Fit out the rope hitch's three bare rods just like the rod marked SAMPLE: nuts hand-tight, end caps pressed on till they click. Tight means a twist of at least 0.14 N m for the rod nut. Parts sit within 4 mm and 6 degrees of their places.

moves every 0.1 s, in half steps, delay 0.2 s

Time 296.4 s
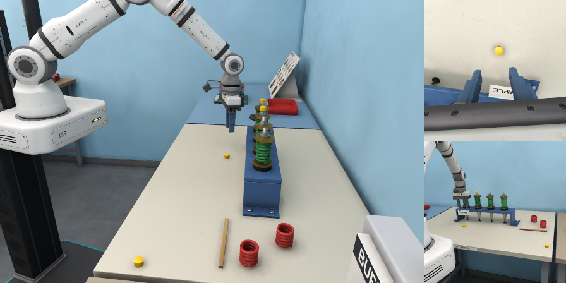C522 R516599519500600500487500599042e444482510

R496564503
R499540502
R500518500
hold
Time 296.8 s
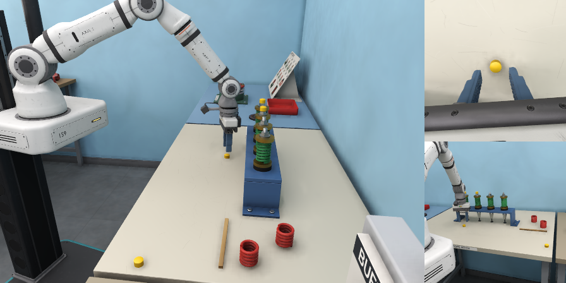C522 R514618521500600500486500599042e450493512

hold
hold
R500508500
R500518500500500500488
R499526502
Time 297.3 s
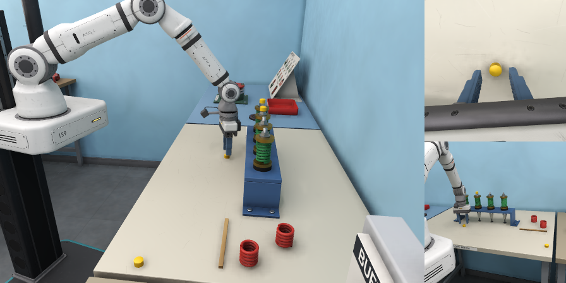C522 R515620521500600500486500599042e451494512

R500524500
R498514499
hold
hold
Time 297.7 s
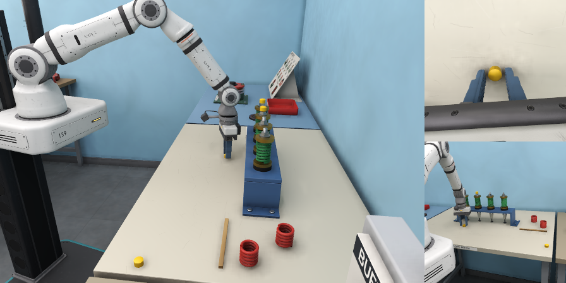C522 R515624521500600500486500599030e452498513

R499500502500500500470
hold
R500500500
hold
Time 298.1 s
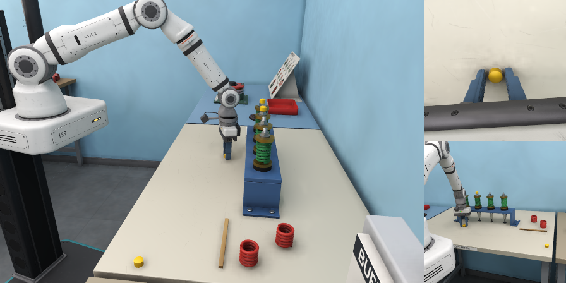C522 R514625521500600500486500599030e452498512

hold
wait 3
R500488500
R500472500
R504446496500502500500
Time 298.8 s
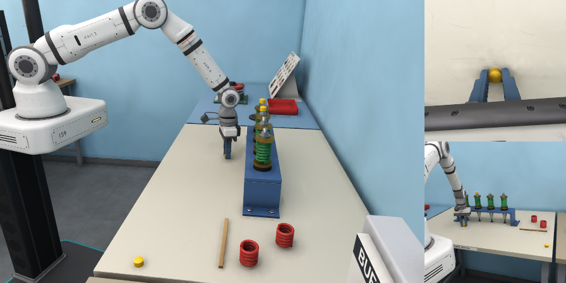C522 R514625521500600500486500599020e452498512

R509426487500504500500
R520408474500506500500
R526402462500510500500
R528398454500512500500
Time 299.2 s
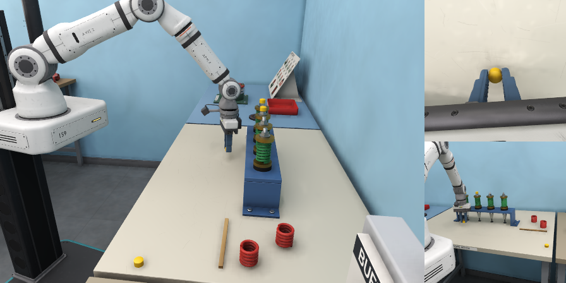C522 R515616520500600500488500599020e449492511

R525400450500512500500
R526402448500512500500
R528404445500514500500
R532408440500514500500
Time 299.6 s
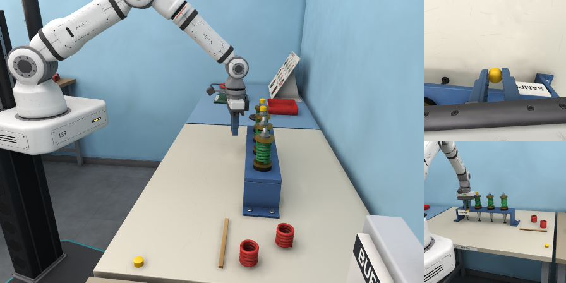C522 R521595511501600500495500600020e445482506

R534412437500514500500
R538420429499516502500
R540426424499514502500
R542446416499510502500
